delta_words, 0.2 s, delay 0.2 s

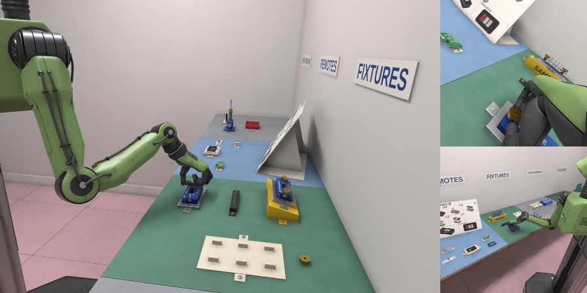R -66 449 913, -1 100 5, 99 0 11, 16, tips 17 25 106, 17 69 108, 6 43 75, -10 40 66. Base. Camera 475, 1 31 95, 100 -4 0

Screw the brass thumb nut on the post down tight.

R right 1 near 1 tipnear 9 ccw 13 tipright 2 open 1t500500500i500500500m500500499r500500500 B500500500
